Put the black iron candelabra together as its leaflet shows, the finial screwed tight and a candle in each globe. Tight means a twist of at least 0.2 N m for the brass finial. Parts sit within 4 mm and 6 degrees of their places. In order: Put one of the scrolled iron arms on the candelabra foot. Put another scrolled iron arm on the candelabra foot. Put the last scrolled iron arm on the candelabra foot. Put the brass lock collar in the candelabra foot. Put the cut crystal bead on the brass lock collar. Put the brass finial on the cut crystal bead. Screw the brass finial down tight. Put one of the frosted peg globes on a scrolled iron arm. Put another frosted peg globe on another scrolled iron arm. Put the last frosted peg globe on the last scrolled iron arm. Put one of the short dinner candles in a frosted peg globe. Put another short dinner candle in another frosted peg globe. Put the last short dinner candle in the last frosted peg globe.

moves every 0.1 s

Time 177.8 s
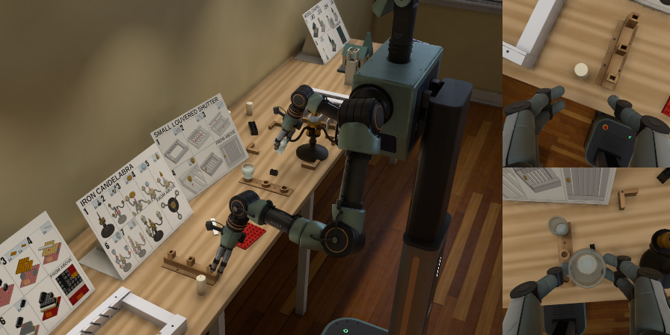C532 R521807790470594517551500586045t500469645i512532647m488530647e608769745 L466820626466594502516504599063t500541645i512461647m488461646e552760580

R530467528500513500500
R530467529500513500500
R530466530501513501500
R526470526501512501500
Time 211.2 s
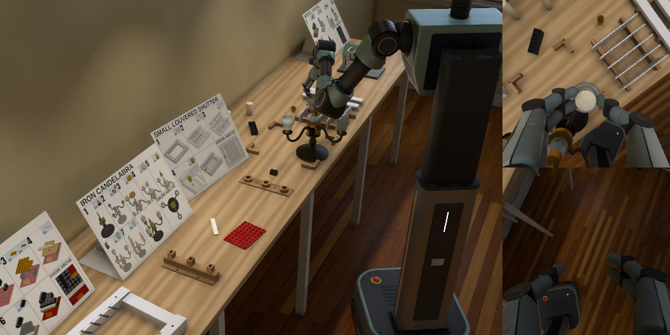C532 R741782882507593537600494495062t500460646i512539647m488539647e753762790 L558794870487596527592501539025t500522645i512480647m488480647e564760778

Lt500504499i500496499m500496499
Lt500505500i500494500m500494500
hold
hold
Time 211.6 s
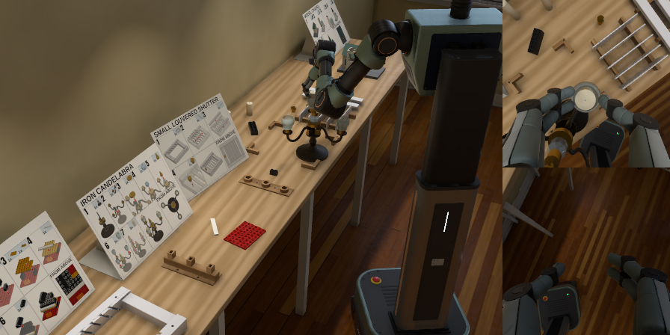C532 R741782882507593537600494495062t500460646i512539647m488539647e753762790 L558794870487596527592501539035t500527645i512475646m488474646e564760778

L500493499
L500482499i500499500
L498468497501498499500
L493457493501493497500
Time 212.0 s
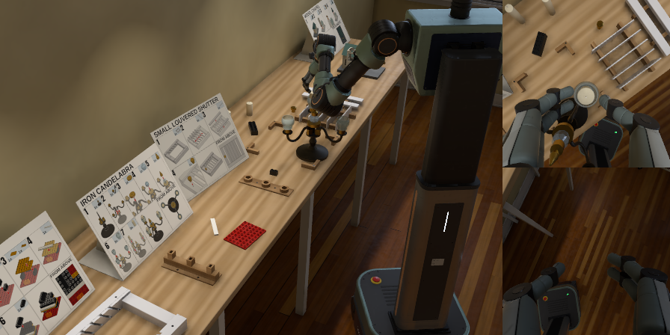C532 R741782882507593536600494495062t500460646i512539647m488539647e753762790 L557785869488595527591500541036t500527645i512474646m488474647e561759779

L483463484502487497500
L470483474504482499500
L467500470506482500500
L471505474506485501500
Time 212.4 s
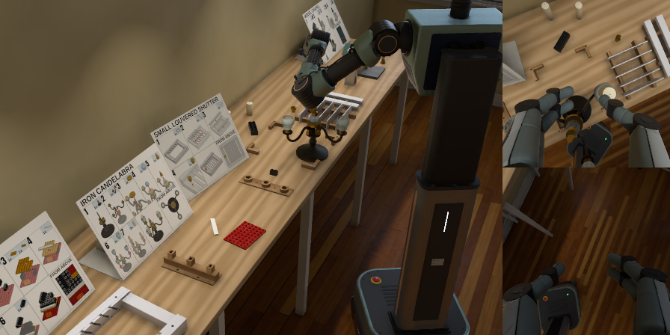C532 R741782882507593537600494495062t500460646i512539647m488539647e754762790 L546779860482594530579496561037t500527645i512474646m488474647e542744769

L481505482504490501500
L490504490503494500500
L496501496502497500500
L499500498
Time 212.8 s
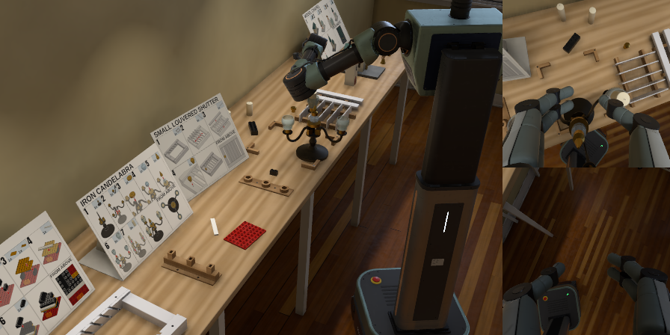C532 R741782882507593536600494495062t500460646i512539647m488539647e753762790 L541781857479593532574494566037t500527645i512474646m488474647e534733761

hold
hold
hold
hold
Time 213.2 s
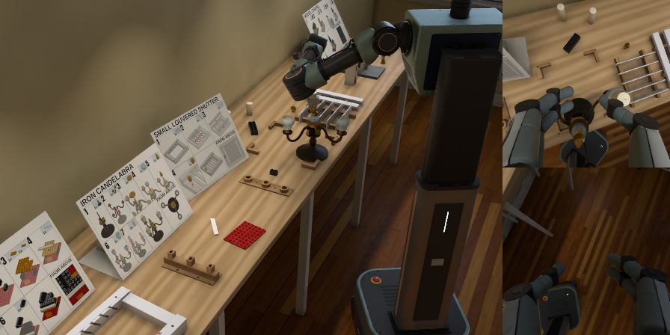C532 R741782882507593537600494495062t500460646i512539647m488539647e753762790 L541781856479593532574494567037t500527645i512474646m488474647e533733761

hold
B504499503
B511498507
B521497513
B529496518
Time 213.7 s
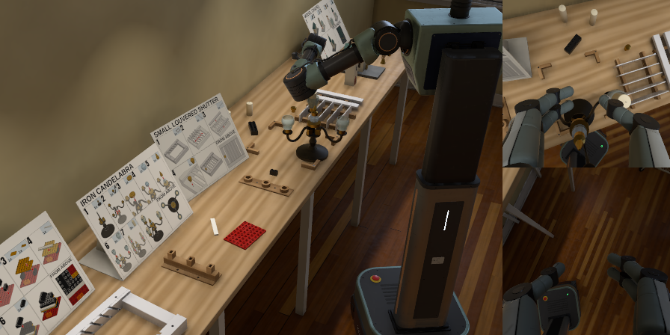C532 R739782886506593537600494497062t500460646i512539647m488539647e753763796 L540781857479592532573493568037t500527645i512474646m488474647e534733763

B538495524
B545494528
B551494532
L500499500 B556493536
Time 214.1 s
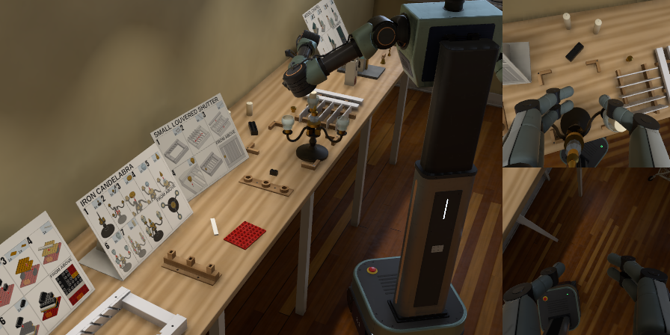C532 R729782911503593537600494505062t500460646i512539647m488539647e750763821 L533781866476593530568494573037t500527645i512474646m488474647e534733771

B561493539
B566492543
B567493543
B571492545
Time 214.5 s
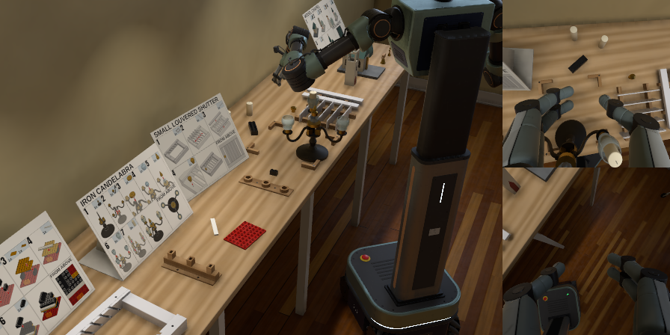C532 R710782944499593537598495517062t500460646i512539647m488539647e741763857 L521781876473592527558494581037t500527645i512474646m488474647e533733782

B569492544
B568492544
B567493543
B563493540
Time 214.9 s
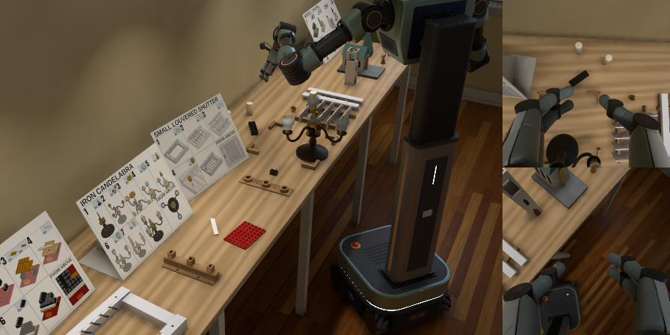C532 R690783973495593537596494527062t500460646i512539647m488539647e728762894 L508781885470593523549494587037t500527645i512474646m488474647e530732793

B561493539
B555493536
B548494531
B541495527
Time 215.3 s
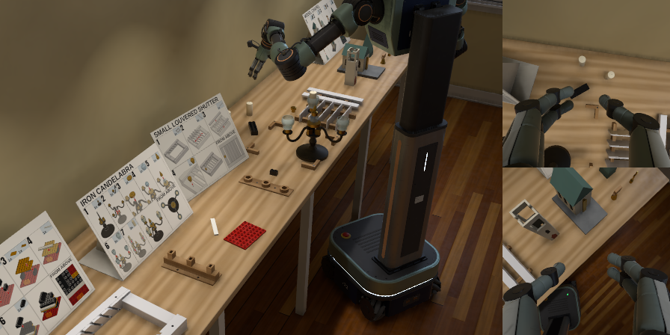C532 R663783999491593536592494539062t500460646i512539647m488539647e714762923 L494781893468593520539494592037t500527645i512474646m488474647e527732802

B534495522
B526496516
B517497511
B508499506
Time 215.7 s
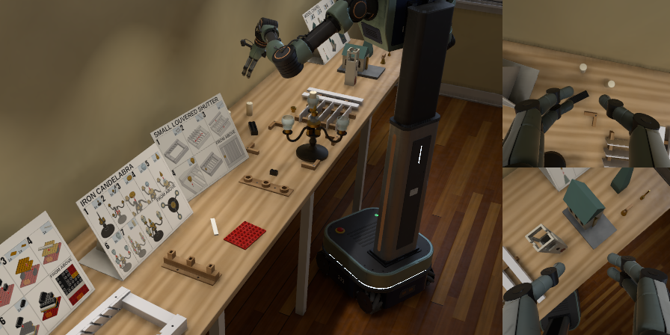C532 R652782999489593535590494543062t500460646i512539647m488539647e706762937 L488781895467593518534494594037t500527645i512474646m488474647e525732807

hold
hold
hold
hold
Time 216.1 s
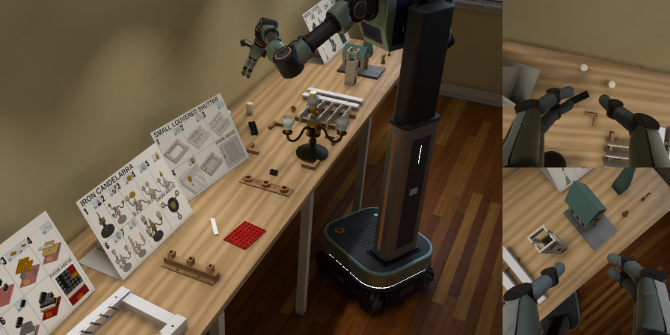C532 R651782999489593536590494544062t500460646i512539647m488539647e705762938 L487781894467592518534494594037t500527645i512474646m488474647e526732807

hold
hold
hold
hold
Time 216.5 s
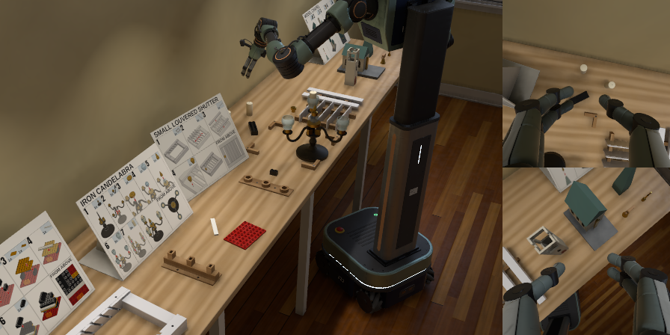C532 R651783999489593535590494544062t500460646i512539647m488539647e705762938 L487781895467593518533494594037t500527645i512474646m488474647e526733807

L493513501500498500500t500502500i500498500m500498500
L484529506499496499500t500504500i500496500m500496500
L478542510498494499500
R500500501 L476545511498493499500m500498500
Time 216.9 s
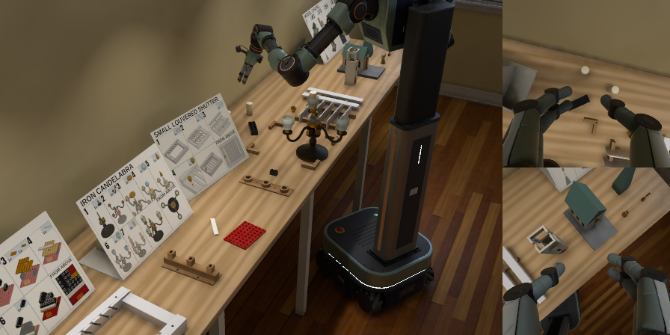C532 R651782999489593535590494544062t500460646i512539647m488539647e705762938 L481791897467593515529495596042t500530645i512471646m488471647e532746816

L476547511498493499500
L475548510498493500500
L475547510498493500500
L476546509498493500500
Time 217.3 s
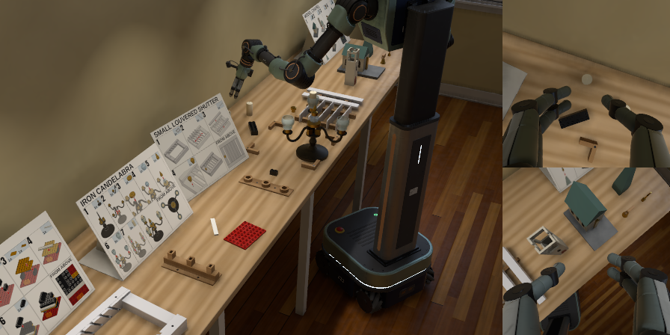C532 R651782999489593535590494544062t500460646i512539647m488539647e705762938 L473808901468594510521497598044t500531645i512470646m488470647e539756833

L480539509498495500500
L485529506498496501500
L490518504499497501500
L495510502
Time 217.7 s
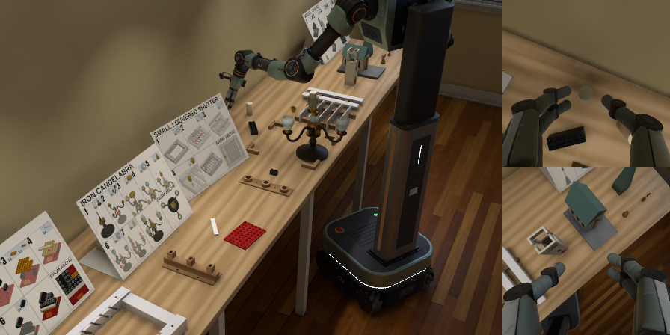C532 R651783999489593535590494544062t500460646i512539647m488539647e705762938 L465824904468595504514500599044t500531645i512470646m488470647e539757846

L498504500
hold
hold
hold
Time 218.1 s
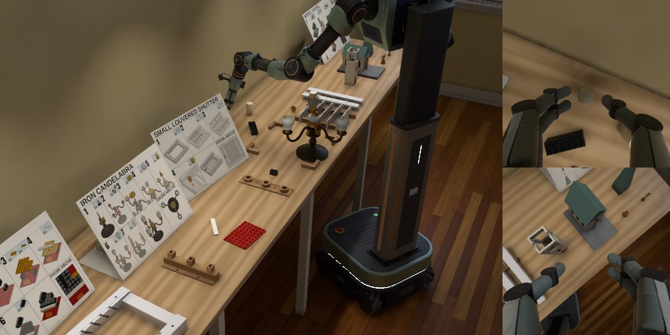C532 R651782999489593535590494544062t500460646i512539647m488539647e705762938 L464825905468594504513500599044t500531645i512470646m488470647e539757847

L501508499500499500500
L501517499
L501521499
L500519499
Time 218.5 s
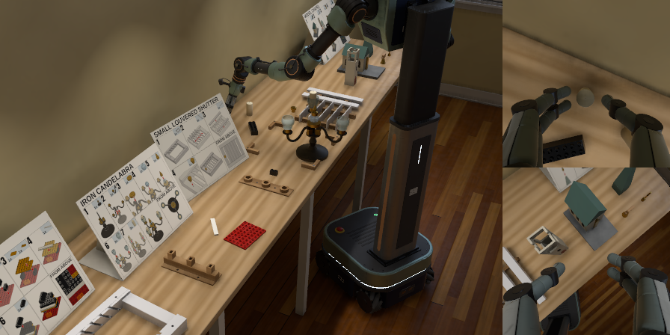C532 R651782999489593535590494544062t500460646i512539647m488539647e705762938 L464832905468595504512500599044t500531645i512470646m488470647e540757849

L501514499
L501509500
L501504499
hold
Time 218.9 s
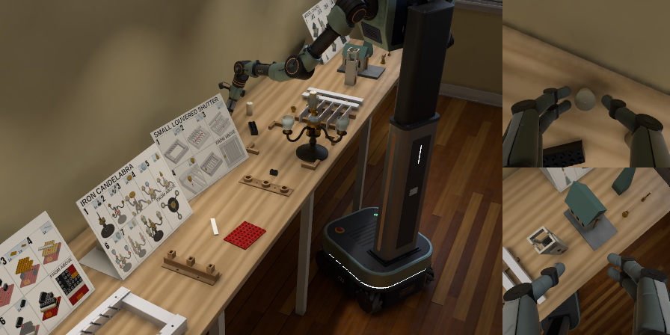C532 R651782999489593535590494544062t500460646i512539647m488539647e705762938 L464836905468595504512500599044t500531645i512470646m488470647e540757852

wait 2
Lt500495500i500505500m500505500
hold
Lm500505500
Lt500495500i500505500m500505500
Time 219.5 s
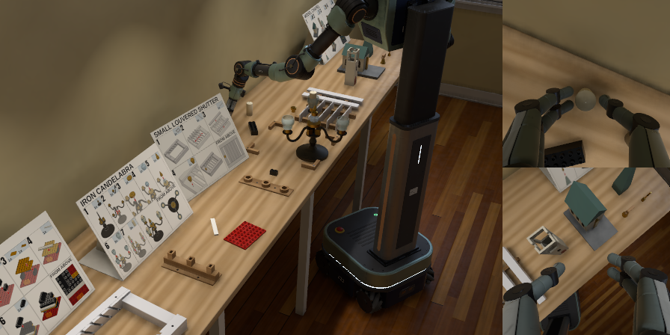C532 R651782999489593535590494544062t500460646i512539647m488539647e705762938 L464836905468595504512500599035t500527645i512474646m488475647e540757852

Lt500495500i500505500m500505500
Lm500505500
Lt500495500i500504500m500505500
Lt500496500i500504500m500505500
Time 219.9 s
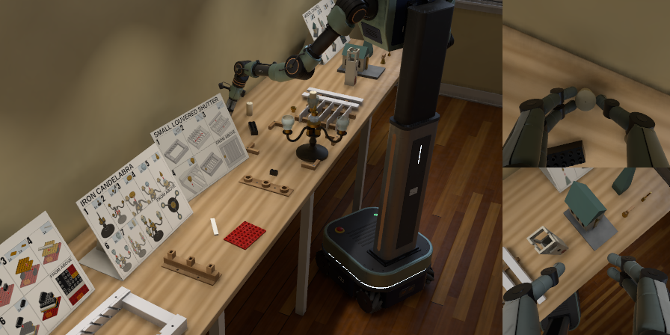C532 R651782999489593535590494544062t500460646i512539647m488539647e705762938 L464836905468595504512500599024t500521646i512480646m488480647e540757852

Lt500501500i500504500m500501500
Lt500501500i500505500
Lt500496499i500501500m500503499
Lt500491498i500502499m500505499
hold
